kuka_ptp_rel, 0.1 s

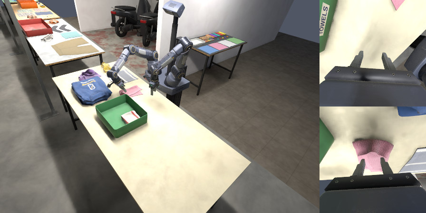R joints -16 69 2 50 -11 93 25, 526 -34 68, -45 0 -89, 0 -100 0, 46. L joints -5 14 -1 120 -26 50 -40, 369 219 126, 0 0 -100, -88 -47 0, 56. Torso joints 487. Base. Camera 1208 1197 1045, -53 -55 -64, -76 64 8

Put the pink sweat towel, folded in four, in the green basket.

R: PTP_REL {A1 -0.62, A2 -2.21, A3 -0.45, A4 2.33, A5 0.08, A6 -1.98, A7 2.18}
L: PTP_REL {A1 0.27, A2 0.17, A3 0.12, A4 -0.25, A5 -0.01, A6 0.01, A7 -1.27}
L: GRIP(53.0)
